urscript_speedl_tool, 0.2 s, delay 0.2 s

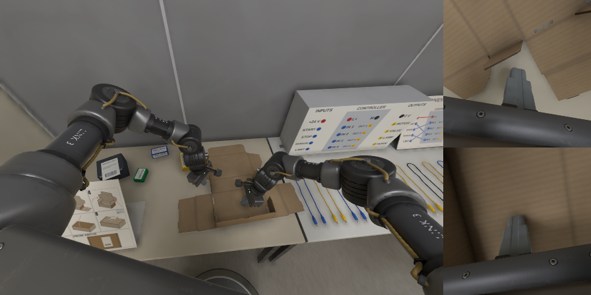R 101 746 334, -34 94 -6, -17 0 99, 0. L -83 688 406, 7 100 7, -54 10 -83, 0. Base. Camera 1543, 0 74 67, 100 0 0

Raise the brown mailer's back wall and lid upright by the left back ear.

speedl(in_tool([0.000, 0.000, 0.000, 0.00, 0.00, 0.00]), a=5) # right
rq_move(255) # right
speedl(in_tool([-0.069, -0.117, 0.059, 0.04, -0.39, 1.42]), a=5) # left
rq_move(254) # left
set_base([0.000, 0.000, 0.00])
